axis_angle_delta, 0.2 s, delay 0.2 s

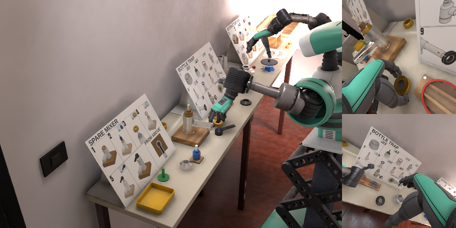R 423 -84 324, 0 0 -100, 100 0 0, 96, tips 15 -12 123, 21 106 124, 4 106 125, -13 107 122, -28 104 102. L 500 156 18, 0 -1 -100, -30 -95 1, 55, tips 15 -12 124, 24 -82 125, 7 -82 125, -10 -41 61, -21 -40 55. Camera -382 1601 1071, 55 -66 -51, -78 -62 -3

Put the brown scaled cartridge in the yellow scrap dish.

right position: 0.0 0.0 0.0; rotation: 0.01 -0.16 -0.99 0.1
left position: 0.0 0.0 3.8; gripper: 5.7; thumb: 0.0 0.1 0.0; index: 0.0 -0.1 0.0; middle: 0.0 -0.1 0.0; ring: 0.0 0.0 0.3; little: 0.0 0.0 0.3
